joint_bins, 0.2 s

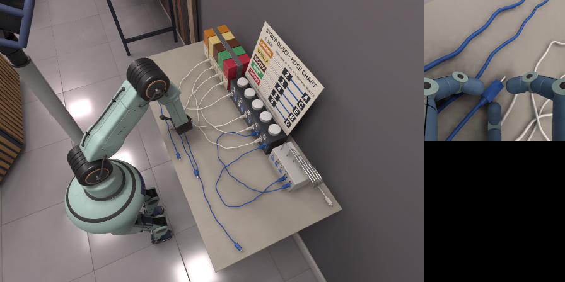R joints -14 42 126 -80 -38 71, 377 256 12, 7 66 -75, 90 29 33, 31, tips 0 -22 131, 21 12 132, -20 12 133. Torso joints 316. Base. Camera 247 -498 1086, 19 45 -87, 92 -40 -1

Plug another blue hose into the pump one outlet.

128 129 127 128 128 128 33 128 136 128 122 124 128 135 124 129 128 128 128 128
